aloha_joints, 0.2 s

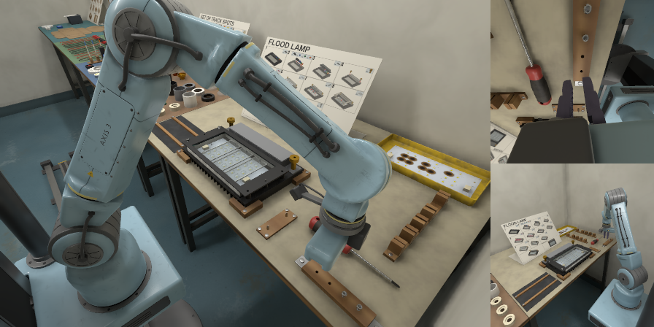R joints 22 27 -33 104 -1 64 -1, 393 -343 67, -1 0 -100, -98 -21 1, 15. Torso joints 337. Base. Camera 99 -479 499, 48 63 -61, 78 -63 -3
[0.379, 0.464, -0.569, 1.809, -0.010, 1.123, -0.016, 0.21, 0.337, 0.000, 0.000, 0.000]

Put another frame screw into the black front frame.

[0.471, 0.524, -0.556, 1.739, 0.009, 1.137, -0.095, 0.21, 0.337, 0.000, 0.000, 0.000]
